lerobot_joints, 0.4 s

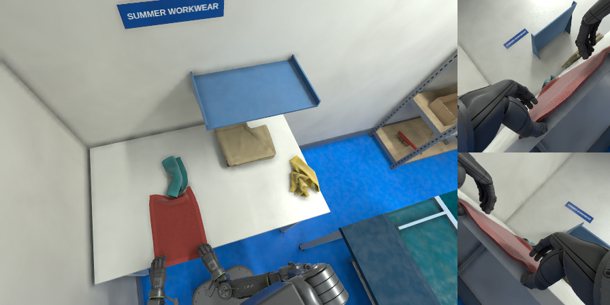R joints 0 11 -75 73 -90 -66 117, 342 31 9, 70 9 -70, 70 8 71, 34, tips 13 16 104, 18 62 106, 4 62 105, -10 62 102, -23 63 92. L joints -14 38 -39 82 39 34 -11, 377 199 11, 64 -29 -71, -64 29 -71, 36, tips 13 -14 105, 17 -63 106, 3 -62 105, -10 -62 102, -23 -66 92. Torso joints 871. Base. Camera 219 26 1214, 39 -26 -88, -46 -89 6
{"right_j1.pos": 0.4, "right_j2.pos": 10.9, "right_j3.pos": -74.9, "right_j4.pos": 73.1, "right_j5.pos": -90.1, "right_j6.pos": -65.8, "right_j7.pos": 116.6, "right_grip.pos": 42, "right_thumb_x.pos": 12.9, "right_thumb_y.pos": 15.7, "right_thumb_z.pos": 104.3, "right_index_x.pos": 17.9, "right_index_y.pos": 62.4, "right_index_z.pos": 105.5, "right_middle_x.pos": 3.6, "right_middle_y.pos": 62.1, "right_middle_z.pos": 105.0, "right_ring_x.pos": -10.4, "right_ring_y.pos": 62.1, "right_ring_z.pos": 102.2, "right_little_x.pos": -23.5, "right_little_y.pos": 63.0, "right_little_z.pos": 91.8, "left_j1.pos": -14.1, "left_j2.pos": 38.4, "left_j3.pos": -38.6, "left_j4.pos": 82.3, "left_j5.pos": 39.3, "left_j6.pos": 34.3, "left_j7.pos": -10.8, "left_grip.pos": 45, "left_thumb_x.pos": 12.7, "left_thumb_y.pos": -13.7, "left_thumb_z.pos": 104.7, "left_index_x.pos": 17.2, "left_index_y.pos": -63.1, "left_index_z.pos": 105.5, "left_middle_x.pos": 3.0, "left_middle_y.pos": -61.7, "left_middle_z.pos": 105.0, "left_ring_x.pos": -10.4, "left_ring_y.pos": -62.2, "left_ring_z.pos": 102.3, "left_little_x.pos": -23.2, "left_little_y.pos": -66.3, "left_little_z.pos": 92.1, "t1.pos": 870.7, "forward.pos": 0.0, "left.pos": 0.0, "turn_left.pos": 0.0}

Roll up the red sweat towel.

{"right_j1.pos": -0.1, "right_j2.pos": 11.7, "right_j3.pos": -74.7, "right_j4.pos": 75.9, "right_j5.pos": -89.6, "right_j6.pos": -65.7, "right_j7.pos": 114.6, "right_grip.pos": 24, "right_thumb_x.pos": 13.0, "right_thumb_y.pos": 22.0, "right_thumb_z.pos": 104.3, "right_index_x.pos": 17.9, "right_index_y.pos": 52.5, "right_index_z.pos": 105.5, "right_middle_x.pos": 3.7, "right_middle_y.pos": 53.9, "right_middle_z.pos": 105.0, "right_ring_x.pos": -10.4, "right_ring_y.pos": 53.9, "right_ring_z.pos": 102.2, "right_little_x.pos": -23.5, "right_little_y.pos": 54.7, "right_little_z.pos": 91.8, "left_j1.pos": -15.6, "left_j2.pos": 39.2, "left_j3.pos": -37.3, "left_j4.pos": 84.8, "left_j5.pos": 40.0, "left_j6.pos": 33.2, "left_j7.pos": -11.7, "left_grip.pos": 26, "left_thumb_x.pos": 12.7, "left_thumb_y.pos": -21.3, "left_thumb_z.pos": 104.7, "left_index_x.pos": 17.2, "left_index_y.pos": -53.6, "left_index_z.pos": 105.5, "left_middle_x.pos": 3.0, "left_middle_y.pos": -53.5, "left_middle_z.pos": 105.0, "left_ring_x.pos": -10.4, "left_ring_y.pos": -54.0, "left_ring_z.pos": 102.3, "left_little_x.pos": -23.3, "left_little_y.pos": -59.9, "left_little_z.pos": 92.1, "t1.pos": 870.7, "forward.pos": -0.1, "left.pos": 0.0, "turn_left.pos": 0.0}
